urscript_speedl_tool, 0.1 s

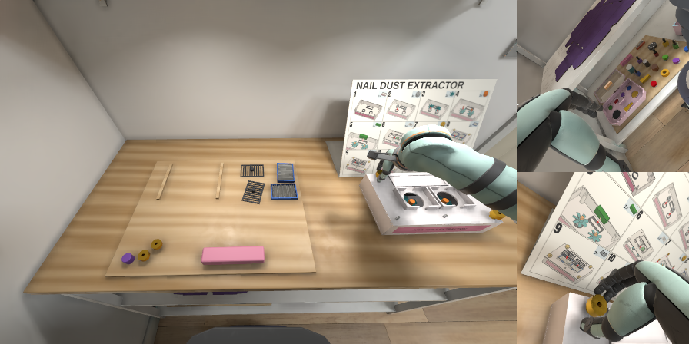R 359 430 370, -1 100 -1, 49 1 87, 31, tips 14 18 105, 20 63 106, 5 61 105. L -332 841 -104, 0 100 0, 0 0 -100, 81, tips 13 10 103, 18 -89 104, 3 -89 105. Base. Head 0 38. Camera 1310, 0 75 66, 100 0 0

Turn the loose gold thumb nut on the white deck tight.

speedl(in_tool([0.004, 0.004, -0.002, 0.02, 0.05, -1.97]), a=5) # right
rq_move(146) # right
set_thumb([0.000, 0.000, 0.000]) # right
set_index([0.000, -0.011, -0.005]) # right
set_middle([0.001, -0.012, 0.002]) # right
speedl(in_tool([0.000, 0.000, 0.000, 0.00, 0.00, 0.00]), a=5) # left
rq_move(0) # left
set_thumb([0.000, 0.000, 0.000]) # left
set_index([0.000, 0.000, 0.000]) # left
set_middle([0.000, 0.000, 0.000]) # left
set_base([0.000, 0.000, 0.00])
set_head([0.00, 0.00])
